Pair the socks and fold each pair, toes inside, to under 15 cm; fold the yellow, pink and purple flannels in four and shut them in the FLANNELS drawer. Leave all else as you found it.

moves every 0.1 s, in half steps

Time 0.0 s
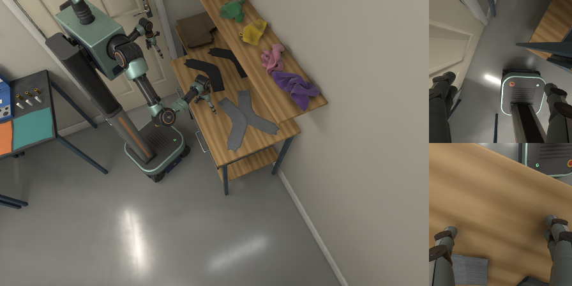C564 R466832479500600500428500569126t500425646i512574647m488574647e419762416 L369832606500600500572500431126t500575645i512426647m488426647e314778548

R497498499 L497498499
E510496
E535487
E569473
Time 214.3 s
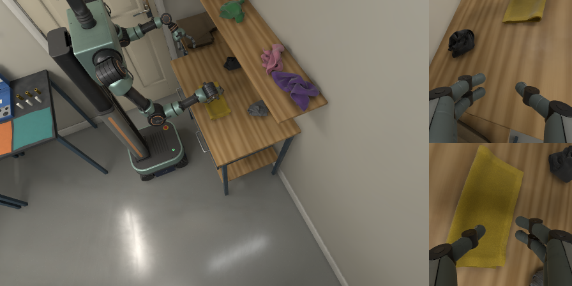C564 R483812484508587549574462556044t500469645i512530647m488530647e405773427 L439807583556574463421533449044t500531645i512470647m488470646e332772577

hold
R497500492t500501500i500499500m500499500
R486502471504504501500t500505500i500495500m500495500
R472504446507506503500
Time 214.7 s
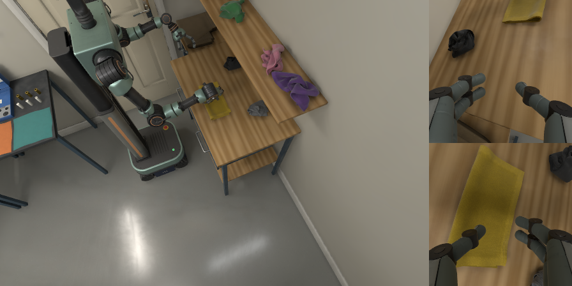C564 R482812482508586550574462555042t500470645i512529647m488529647e403773424 L439807582556574463421533449044t500531645i512470647m488470646e332772577

R465504431509508504500i500497499m500498499
R465504429509508504500t500510497i500492498m500493498
R465506429509508505500t500503499i500497499m500497499
R467506431509508505500t500507498i500494499m500494499
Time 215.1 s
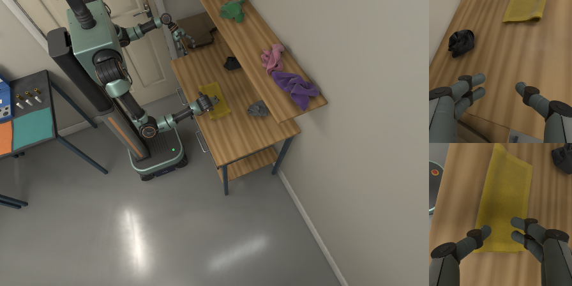C564 R475814467509583555579461548027t500478644i512522645m488522645e397770404 L439807582556574463421533449044t500531645i512470647m488470646e332772577

R468506434509506504500t500496501i500503501m500502501
R466506433509506504500
R466506433507508503500t500495502
R465510435507508503500m500502501
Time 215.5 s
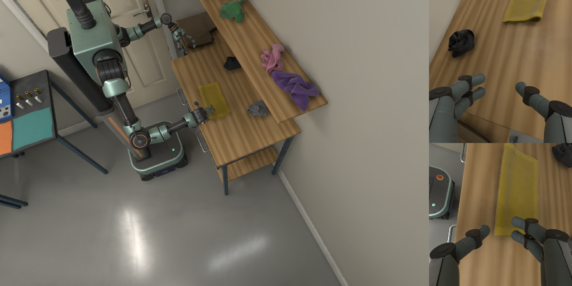C564 R468815453509580559582460541032t500475645i512524646m488524646e391760385 L439807582556574463421533449044t500531645i512470647m488470646e332772577

R462522442508506497500
R463536451509504488500
R463544458509502482500
R464544460509502482500
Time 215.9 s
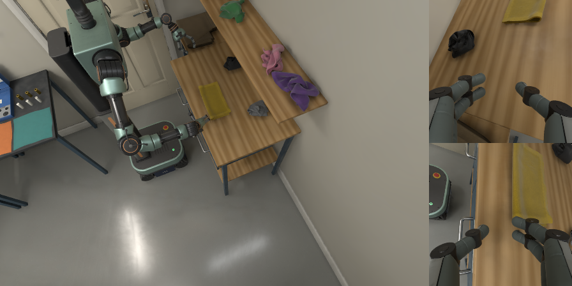C564 R461822442517575564580452535034t500474646i512525646m488525647e384750373 L439807582556574463421533449044t500531645i512470647m488470646e332772577

R464544460509502482500
R462544460507502481500
R463544458507504481500
R463544458507504483500
